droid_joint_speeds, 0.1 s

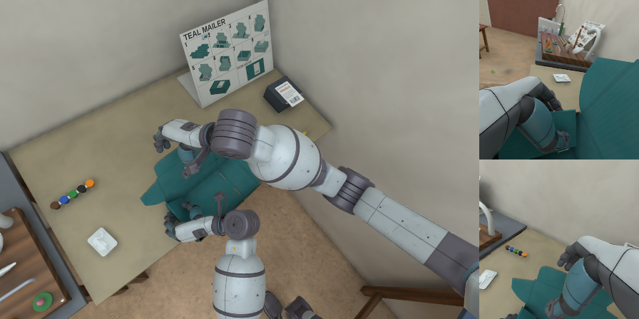R joints 55 15 -38 104 27 -91 47, 721 42 288, -3 24 -97, 100 6 -2, 81, tips 21 7 153, 30 108 155, 6 109 154. L joints 22 8 -37 102 -38 -97 140, 646 96 58, 72 -3 -70, 7 -99 11, 37, tips 22 -24 153, 30 -81 154, 6 -82 155. Torso joints 550. Base. Camera 456 173 950, 22 -37 -90, -62 -76 16

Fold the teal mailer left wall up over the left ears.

[-0.17, 0.07, -0.02, 0.26, -0.06, -0.05, 0.08, 0.32, 0.000, 0.000, 0.000, 0.000, 0.000, 0.000, 0.000, 0.000, 0.000, 0.00, 0.00, 0.00, 0.00, 0.00, 0.00, 0.00, 0.71, 0.000, 0.000, 0.000, 0.000, 0.000, 0.000, 0.000, 0.000, 0.000, 0.000, 0.000, 0.000, 0.00]
